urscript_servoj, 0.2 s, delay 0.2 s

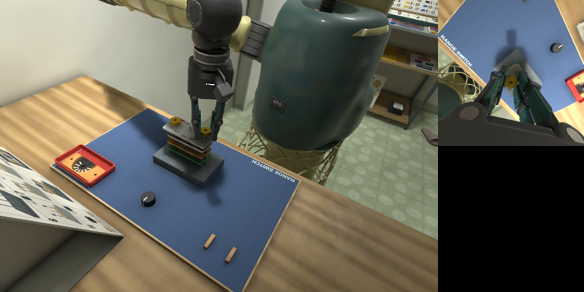R joints 112 28 92 111 -68 -94 -142, 592 39 949, 0 0 -100, 72 -69 0, 22. Torso joints 410. Camera 927 346 1291, -59 -47 -65, -68 73 10
servoj([1.9477, 0.4890, 1.6023, 1.9453, -1.1842, -1.6384, -2.4771])
rq_move(205)
set_torso([0.410])

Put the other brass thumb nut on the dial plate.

servoj([1.9406, 0.4910, 1.5913, 1.9536, -1.1945, -1.6253, -2.4748])
rq_move(255)
